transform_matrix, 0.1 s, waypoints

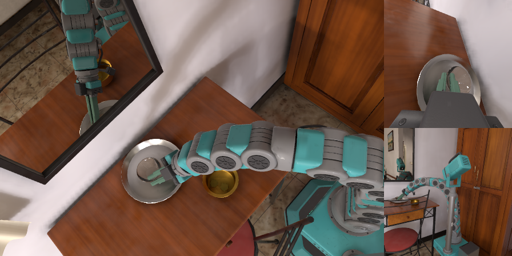R 543 414 802, 46 55 -69, 89 -26 38, 8. Camera 202 403 1687, 38 -18 -91, -71 -69 -16
matrix: -0.033 0.885 0.464 0.543 0.790 -0.261 0.554 0.414 0.612 0.385 -0.691 0.802; gripper: 0.008

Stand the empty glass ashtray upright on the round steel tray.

matrix: -0.030 0.886 0.462 0.546 0.789 -0.263 0.555 0.414 0.614 0.381 -0.691 0.794; gripper: 0.000
